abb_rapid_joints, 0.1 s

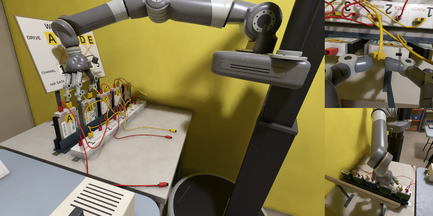R joints -22 79 30 38 -59 99 -100, 651 361 197, -21 -12 -97, -36 93 -3, 15, tips 0 -21 159, 30 95 176, 0 17 161, -30 95 176. Torso joints 863. Base. Camera -53 755 454, 52 -76 -39, -80 -59 8
MoveAbsJ [-21.6,78.8,30.1,38.1,-59.1,98.6,-100.4], vmax, fine, tool0;
g_MoveTo 15.5;
Set_thumb [0.0,-21.4,159.2];
Set_index [30.3,94.7,176.2];
Set_middle [0.0,17.3,160.8];
Set_ring [-30.3,94.8,176.3];
Set_torso [862.8];
Set_base [0.0,0.0,0.0];

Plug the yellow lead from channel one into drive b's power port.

MoveAbsJ [-22.0,79.6,30.0,36.9,-59.2,98.9,-100.8], vmax, fine, tool0;
g_MoveTo 0.5;
Set_thumb [0.0,-8.3,151.4];
Set_index [30.3,95.6,176.2];
Set_middle [0.0,-3.1,148.9];
Set_ring [-30.3,94.8,176.4];
